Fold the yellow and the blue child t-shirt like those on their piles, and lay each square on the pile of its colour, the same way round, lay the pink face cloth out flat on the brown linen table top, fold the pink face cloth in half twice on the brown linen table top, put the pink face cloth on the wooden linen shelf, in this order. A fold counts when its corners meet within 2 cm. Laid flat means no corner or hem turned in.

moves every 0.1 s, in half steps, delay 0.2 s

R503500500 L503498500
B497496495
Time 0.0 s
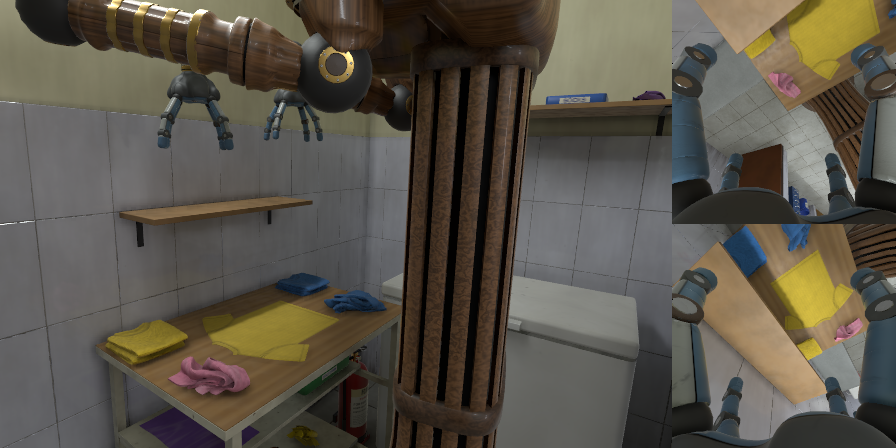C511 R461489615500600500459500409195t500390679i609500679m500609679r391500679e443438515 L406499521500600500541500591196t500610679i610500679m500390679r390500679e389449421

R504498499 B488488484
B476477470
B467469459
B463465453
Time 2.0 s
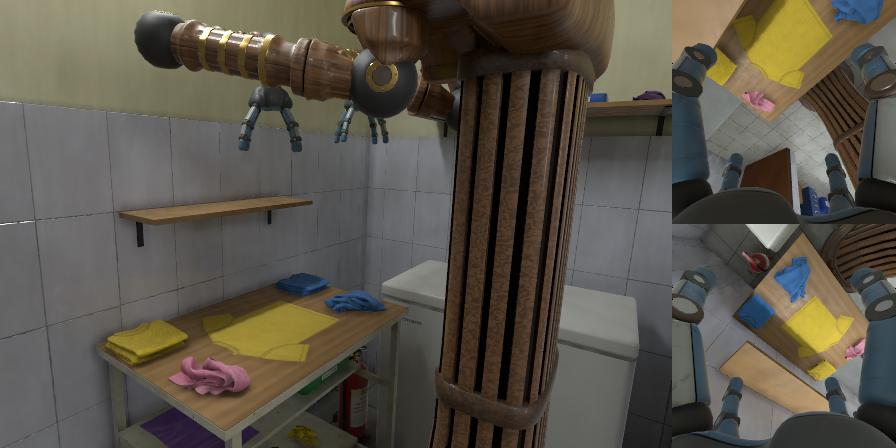C511 R523489637500600500449500414195t500390679i609500679m500609679r391500679e486437542 L450500556500600500559500581196t500610679i610500679m500390679r390500679e414449462

R510500500500408500500
R504498499500402500500
R500498497500400500500
R499498498502402499500
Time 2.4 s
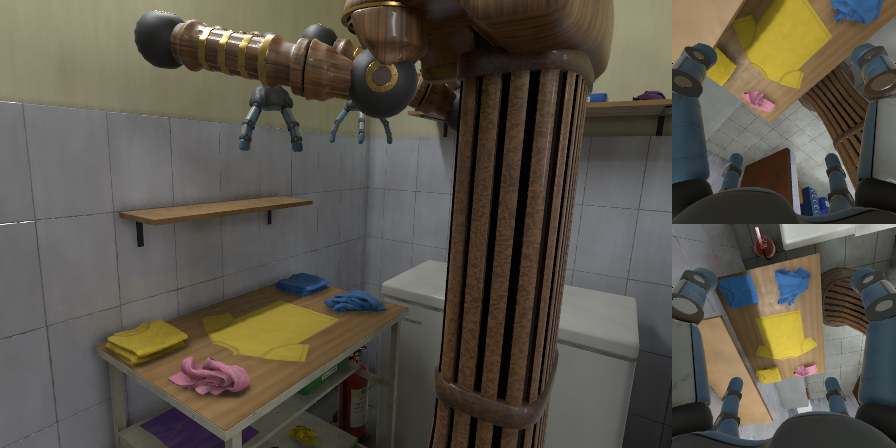C511 R525489637500600499514499401195t500390679i609500679m500609679r391500679e490427540 L451499557500600500559500581196t500610679i610500679m500390679r390500679e414449462

R502498499502402499500
R504498499500408500500
R504498499501416502500
R504498499501420502500e503496500
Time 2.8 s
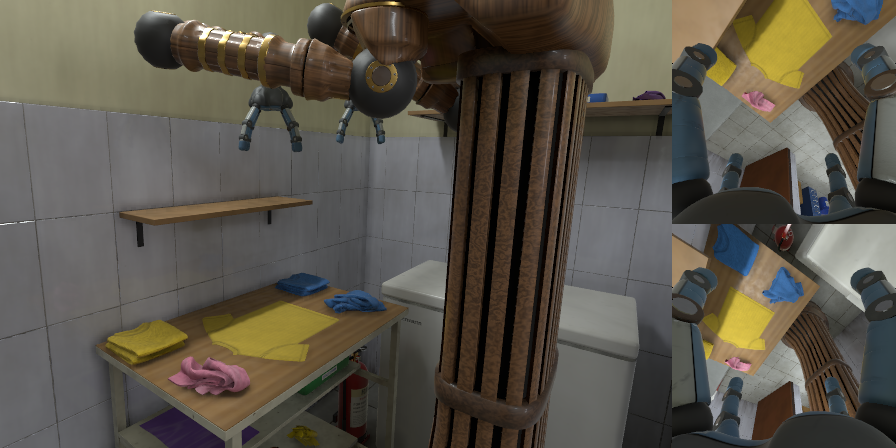C511 R524489637501600500578499437195t500390679i609500679m500609679r391500679e496415537 L451499556500600500559500581196t500610679i610500679m500390679r390500679e414449462

R504498499500422500500e475544510
R503500500499424498500e461568515
R500502500500436500500e465568517
R500500500500454500500e474556515
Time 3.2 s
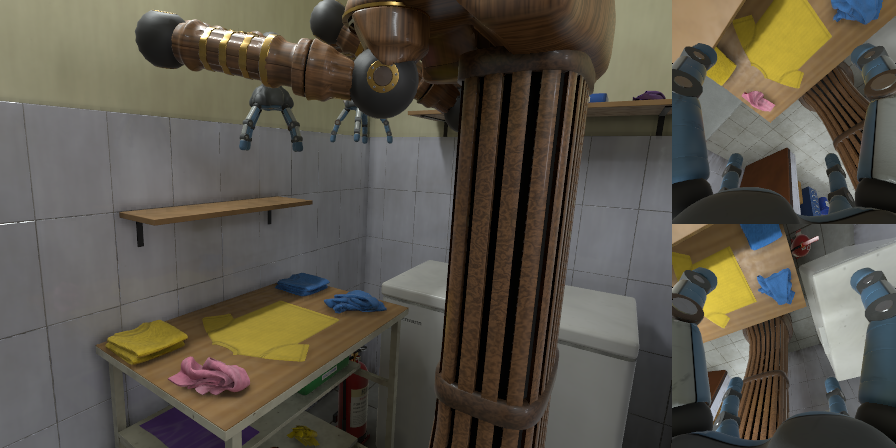C511 R525489637500600500600500494195t500390679i609500679m500609679r391500679e493419537 L451499556500600500559500581196t500610679i610500679m500390679r390500679e414449462

R504500499500478500500
hold
R508498497498500501500
hold
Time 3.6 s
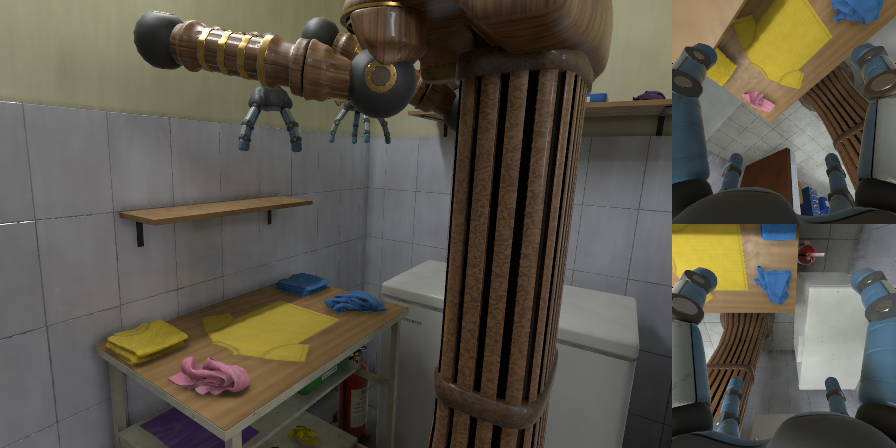C511 R524489637500600501599499515195t500390679i609500679m500609679r391500679e490426539 L451499557500600500559500581196t500610679i610500679m500390679r390500679e414449462

hold
hold
hold
hold
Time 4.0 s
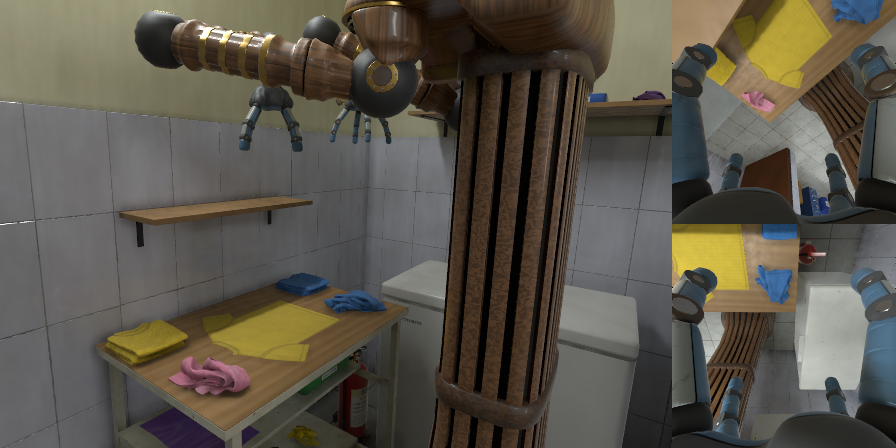C511 R524489637500600500599500515195t500390679i609500679m500609679r391500679e490425539 L451499556500600500559500581196t500610679i610500679m500390679r390500679e414449462

R506498498
hold
hold
hold
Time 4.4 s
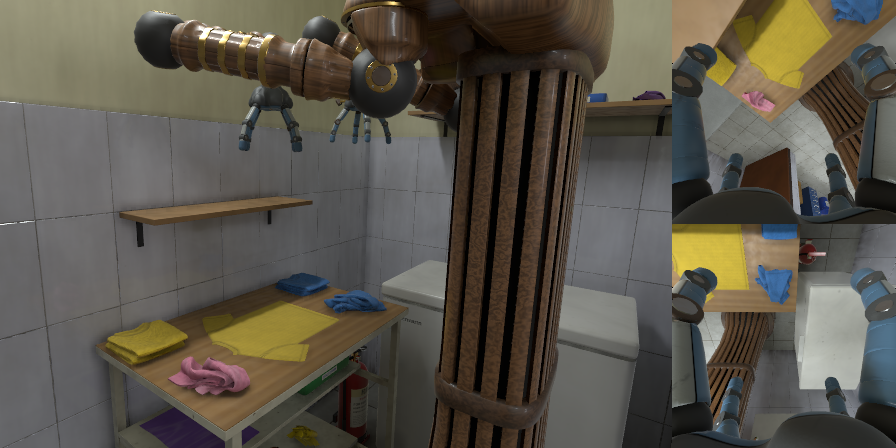C511 R525489637500600500599500515195t500390679i609500679m500609679r391500679e490425539 L451499556500600500559500581196t500610679i610500679m500390679r390500679e414449462

hold
Li503500499r497500499
Li513500495r487500495
Li523500489r477500489
Li529500483r471500483
Li523500484r477500484
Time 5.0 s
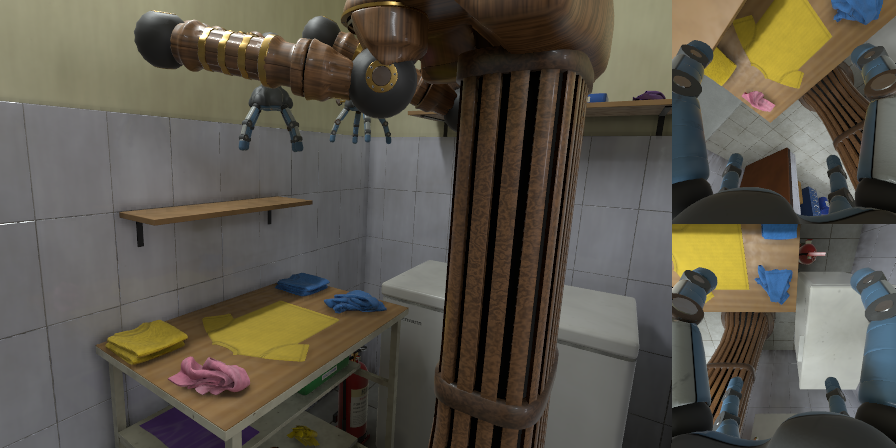C511 R525489637500600500599500515195t500390679i609500679m500609679r391500679e490425539 L451499557500600500559500581196t500610679i622500674m500390679r379500674e414449462

Li514500489r486500489
Li507500494r493500494
hold
hold
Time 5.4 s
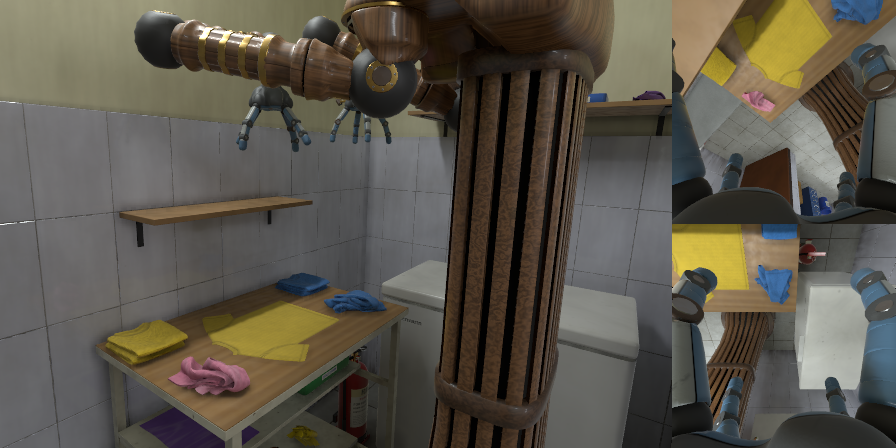C511 R525489637500600500599500515195t500390679i609500679m500609679r391500679e490425539 L451499556500600500559500581196t500610679i644500659m500390679r356500659e414449462

Ri503500499r497500499
Ri513500494r487500494
Ri523500489r477500489
Ri526500486r474500486
Ri522500486r478500486
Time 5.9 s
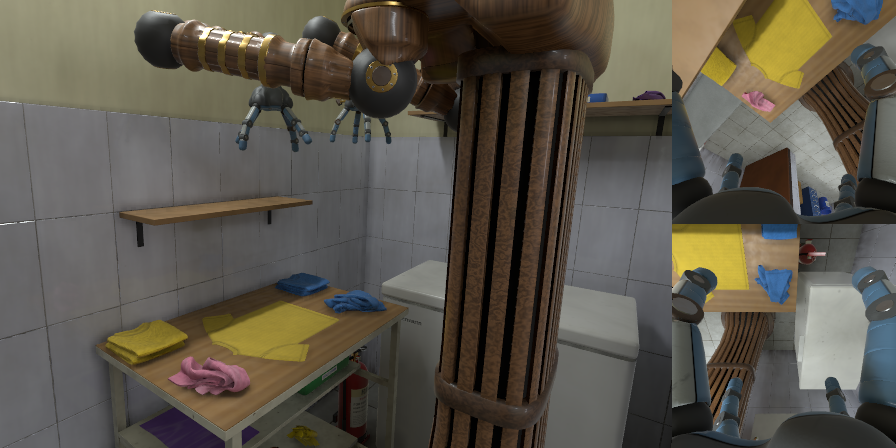C511 R525489637500600500599500515195t500390679i616500676m500609679r384500676e490425539 L451499556500600500559500581196t500610679i646500658m500390679r354500658e414449462

Ri515500488r485500488
Ri509500492r491500492
hold
Lt500499500m500501500
